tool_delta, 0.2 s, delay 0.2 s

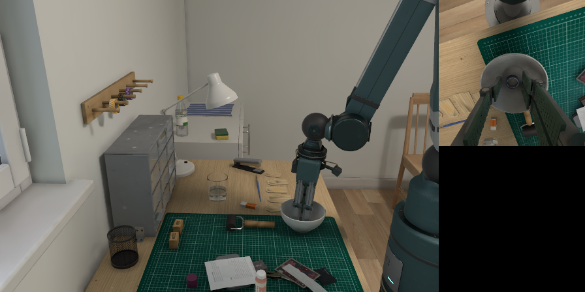R 270 665 1088, -6 100 2, -35 0 -94, 53. Camera 1474, 0 36 93, 100 1 0

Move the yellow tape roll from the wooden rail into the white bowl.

R485504437499498498500
